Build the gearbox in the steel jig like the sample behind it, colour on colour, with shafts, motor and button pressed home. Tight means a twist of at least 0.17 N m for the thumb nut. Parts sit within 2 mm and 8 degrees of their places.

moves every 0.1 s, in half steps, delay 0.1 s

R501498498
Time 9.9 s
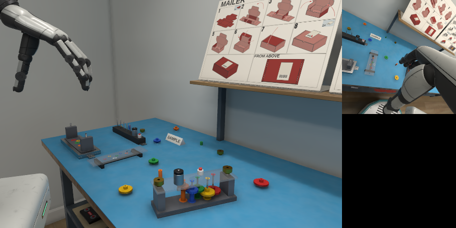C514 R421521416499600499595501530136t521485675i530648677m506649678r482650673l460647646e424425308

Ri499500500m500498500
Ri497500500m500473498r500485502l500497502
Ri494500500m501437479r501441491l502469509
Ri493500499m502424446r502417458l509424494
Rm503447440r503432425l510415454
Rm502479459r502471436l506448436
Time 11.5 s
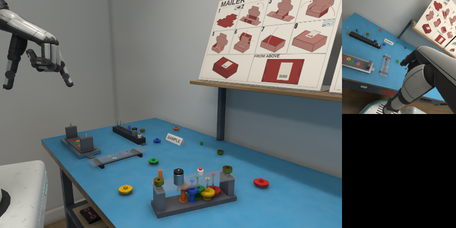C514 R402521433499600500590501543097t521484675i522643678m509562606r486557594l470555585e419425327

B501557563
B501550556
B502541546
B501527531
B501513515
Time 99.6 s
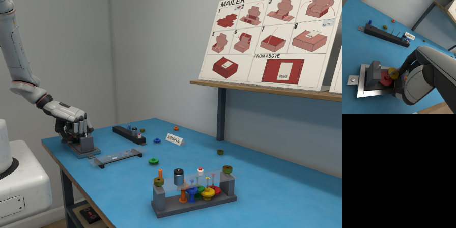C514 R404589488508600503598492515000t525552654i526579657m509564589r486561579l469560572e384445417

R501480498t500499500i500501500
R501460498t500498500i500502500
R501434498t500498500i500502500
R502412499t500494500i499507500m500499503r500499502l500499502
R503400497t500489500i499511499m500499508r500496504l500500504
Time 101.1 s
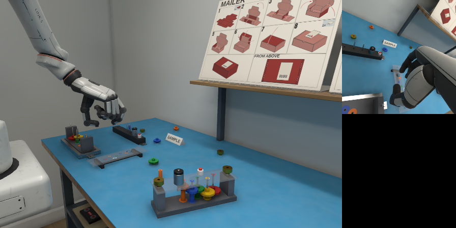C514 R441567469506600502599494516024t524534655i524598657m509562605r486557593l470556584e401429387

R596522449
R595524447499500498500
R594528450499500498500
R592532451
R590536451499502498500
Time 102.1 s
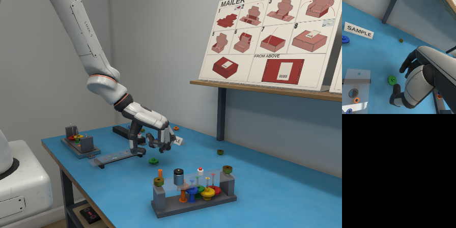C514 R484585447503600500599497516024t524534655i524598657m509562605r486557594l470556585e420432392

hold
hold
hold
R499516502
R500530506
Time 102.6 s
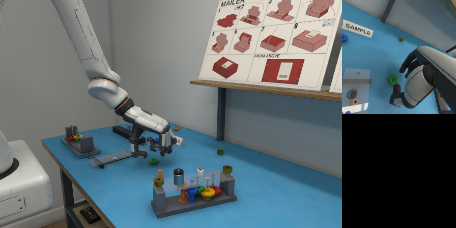C514 R484587447504600501599496515024t524534655i524598657m509562605r486557594l470556585e422434394

R500534506
R499526502
R498514501
hold
hold
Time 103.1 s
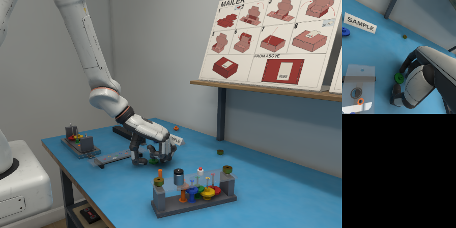C514 R484594448503600501599497515024t523535654i524598657m509562605r486557594l470556585e425437401

Rt501503500i500497500
Rt501506500i501495500
Ri501495500
Ri500495500
Ri500495500
Rt500502500i500495500
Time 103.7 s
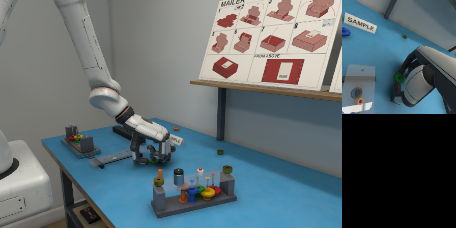C514 R484594448503600501599497515016t524540654i525593657m509562605r486557594l470556585e425437401

Rt500499500i501498499m500500499
Rt500503499i501496498m500500496r500500496l501501497
R499498498t500505498i501494497m500500495l501501496
R498482499m500500495r500500496
R492462502t501508498i501493498m500500496r500500496l501501496
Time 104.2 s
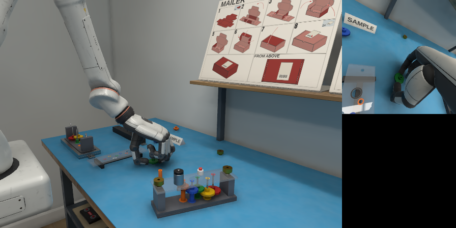C514 R484594448503600501599496515015t524540654i525590656m509562601r486557590l470556582e425437401

R468446513m500500496r499500496
R441442525i501493498m500500496r499501496l500501497
R421446535m500500496r500501496l500500497
R410454543m500500496r500501496l500501497
R405462546m500500496r500501496l500501497
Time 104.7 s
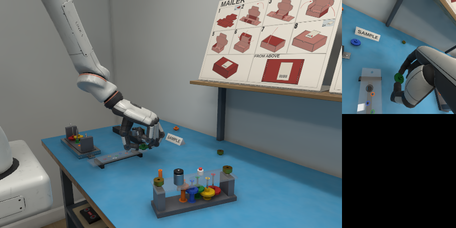C514 R473581453504600501599495515014t524541654i525589657m509562595r486558585l470558577e414431392

R405466546
R403470547m500501497r499502498l500501498
R403474545
R403476547
R403476547m500501499r500502499
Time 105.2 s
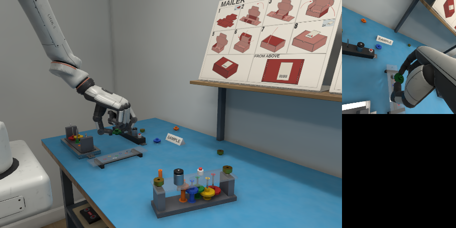C514 R448572466505600501599495515014t524541654i525589657m509563589r486560580l469559573e404429390

R403478547
R401480547
R401484547
R403486547
R407492546
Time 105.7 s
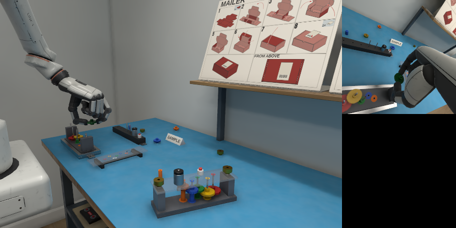C514 R421566479505600501599495515014t524541654i525589657m509564588r486561580l469560573e396431395

R416500541
R445518526
R478532511
R498524501
hold
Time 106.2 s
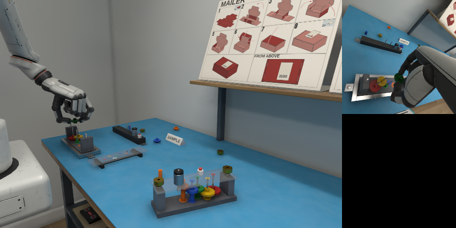C514 R404569487505600500599495515014t524541654i525589657m509564588r486561580l469560573e389436404

R499498498
hold
R502502499
R504514501499500502500
R505526503
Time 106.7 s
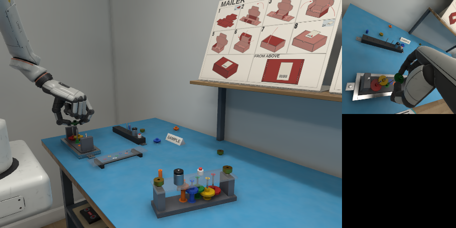C514 R404570487504600500599496516014t524541654i525589657m509564588r486561580l469560573e389436404

R503524503499500502500
R502512501
R501506498
R499506498
R499504498
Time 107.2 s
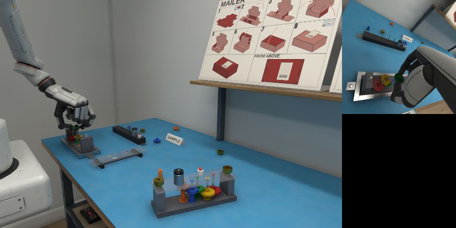C514 R404575488502600499599498516014t524541654i525589657m509564588r486561580l469560573e389438408

hold
hold
hold
R499510498
R499522498
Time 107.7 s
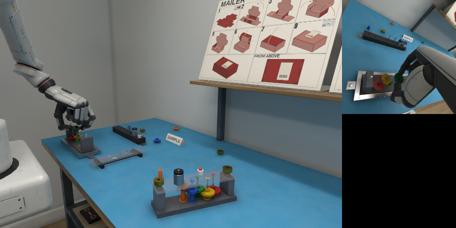C514 R404576488502600499599498516014t524541654i525589657m509564588r486561580l469560573e389438408

R499532498
R498536499
R498532499
R499522498
R501510498t502508497
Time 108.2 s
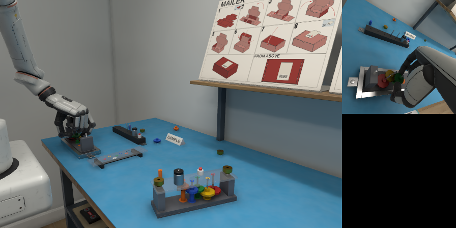C514 R404584488502600499599498516014t524541654i525589657m509564588r486561580l469560573e387442413

hold
hold
hold
hold
Rt500504499i500496499
Rt499500500i500499500
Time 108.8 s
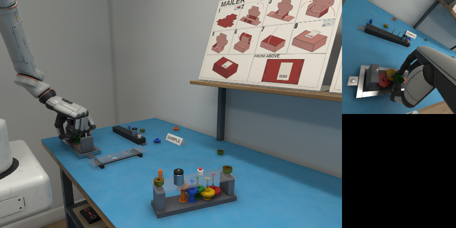C514 R404586488502600499599498516014t525541654i525589657m509564588r486561580l469560573e387442414

R499498498t500499500i500501500
Rt500499500i500502500
Rt500498500i500502500
Rt500497500i500502500
Rt499495500i499506499m500498506r500497504l501498503
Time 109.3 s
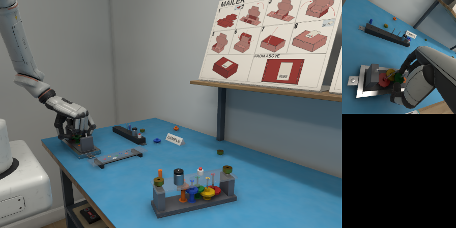C514 R404585488502600499599498516018t524539654i524592657m509564588r486561580l469560573e387442414

Rt499497500m500497510r500498504l500498504
Rt500499500m500498512r500497509l501497508
Rm500500509r500499506l500499505
Rm500501506l500500504
Rr500500503l501500502
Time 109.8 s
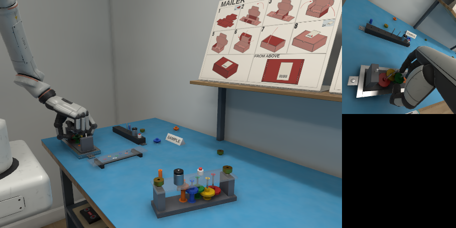C514 R404585488502600499599498516023t524535654i524598656m509561602r486558589l469556580e387442414

R501496498m500500502r500500503l501500502
Rr500500503l501500502
R501492498r500500503l500500502
R502484499r500499502
R500472500l501499501
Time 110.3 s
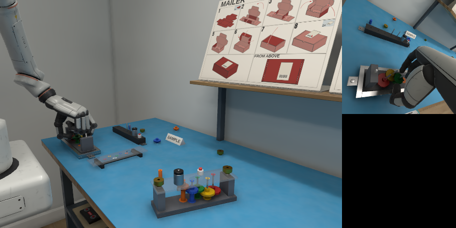C514 R404584488502600499599498516023t524535654i524598656m509562605r486558593l469556584e387442413

R499462498
R501460498
R501466498
R499478498
hold
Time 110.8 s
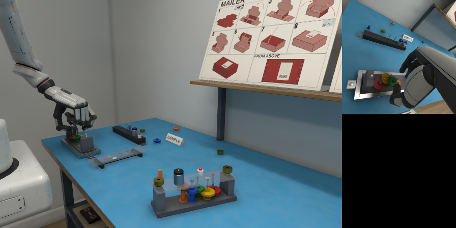C514 R404576488502600499599498516023t524535654i524598656m509562605r486557594l470555584e389438408

hold
hold
R507486502500502500500t500506500i500495500
R517474510500506500500t500512500i501489500
R539472528501514498500i501488500
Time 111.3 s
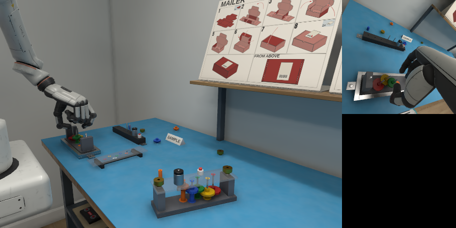C514 R404573488502600499599498515018t524539654i524595656m509562605r486557594l470555584e389438407

R561478545501520496500t500507500i500495500
R574486556501524496500t500497500
R579490558501526496500i500498499m500500499r500500499l500500499
R580494560501528496500t500497500i500498500m500500501r499500500l500500501
R580496562501528496500t500505500i500498500r500500501
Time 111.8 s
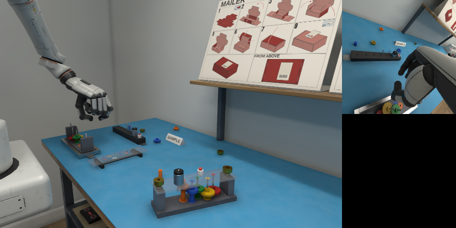C514 R422569502505600499600495494009t524543654i525586656m509562605r486557593l470555584e394443416

R582500560501526496500t500504499i500498499m499500500r500501500l501500500
R582502562503526495500t500503500i500499500m499500500r500501500
R580510560503526495500i500499500l500500499
R572520554501524496500t501503499i501497499m500500497r500500497l500500498
R545538533501516496500t500501500i500499500m500501500r500499500l500500501
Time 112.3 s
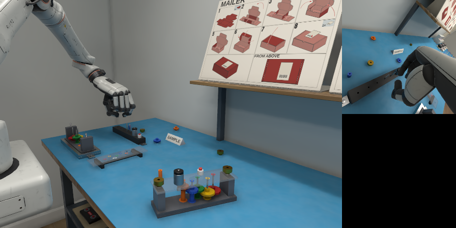C514 R444571519507600496595492469004t524547654i525585656m509561605r486558594l470555584e402459433

R516552512t500501500i500499500l500500501
R502548499t500500501i499501501r500500502
R499532496m500500501
R497514497
hold
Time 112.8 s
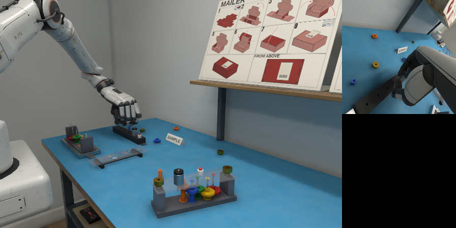C514 R448582522508600496593491464003t524549654i525585657m509562605r486557594l469555585e405471441

hold
hold
Ri501500500l501500500
hold
hold
R499496496i499500500
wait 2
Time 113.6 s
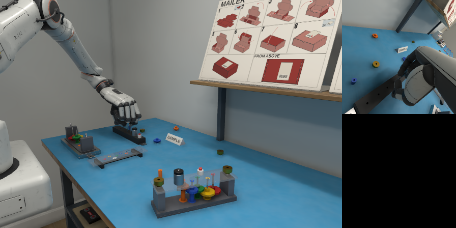C514 R448582522508600497593491464003t524549655i526585657m509562605r486557594l470556585e405470441

hold
Rt500505500i501495500
hold
Ri501494500
Rt500503500i500495500
Rt500503500i500495500
Rt500503500i500495500
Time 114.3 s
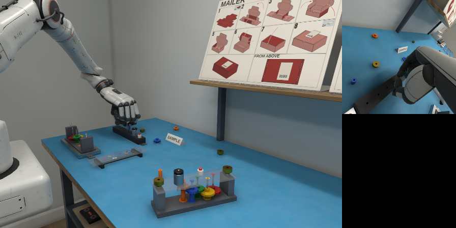C514 R448582522508600497593491464000t524554655i526578657m509562605r486557594l470556585e405470441

R499490498t500500499i500498498
R499474498t501502498i501496497m500500498r500500497l500500498
R499452498t501506496i501494495m500500495r500500496l501500496
R499432496i501494497r500500496
R490430486500508500500t501507497i501494497m500500495r500500496l501501496
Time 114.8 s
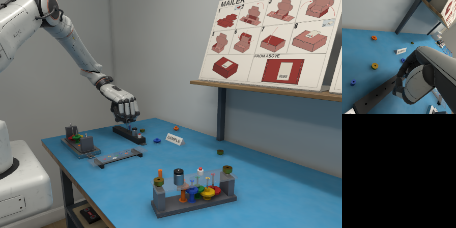C514 R448577522508600497593491465000t525555654i527575656m509562603r486557592l470556583e404468439

R473446472500524500500m500500496r500500496l501501496
R457466460500534500500m500500496r500500496
R449480454500534500500m500500496r500501496l500501497
R446484451500536500500m500500496r500501496l500501497
R446488449498536501500m500500496r500501496l500501497
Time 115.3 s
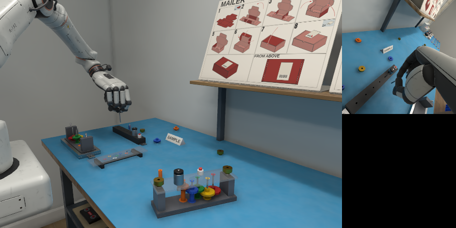C514 R440564515508600496584492446000t525556654i527575656m509562596r486557585l470557577e402462436

R446494449498536501500m500500496r499501497l500501497
R446496449498536501500
R446496449498536501500m500502498r499502498l500501498
R446496449498536501500
R446498449498536501500
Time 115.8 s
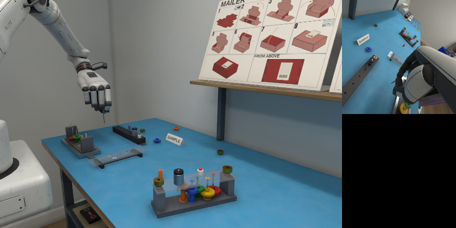C514 R426562502507600494562491422000t525556654i527575656m509563590r486559581l469559573e399460434

R448500449498536501500r500502499
R448504449499536502500
R448508449499536502500
R457524458498530501500
R474550474498520501500
